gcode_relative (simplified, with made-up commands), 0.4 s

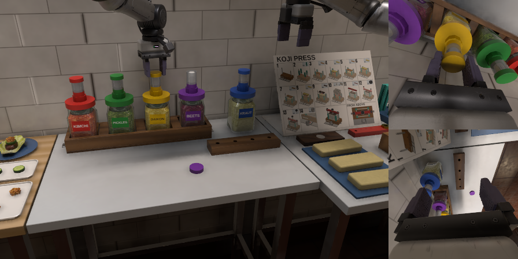R 160 -60 350, -1 1 -100, -98 17 1, 94. L 386 315 242, 0 0 -100, 9 100 0, 42. Base. Camera -560 677 515, 79 -43 -44, -47 -88 0

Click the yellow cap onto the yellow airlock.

T2 G91 G1 X-0.3 Y1.1 Z-9.9 A0.0 B0.0 C0.0 S32.6
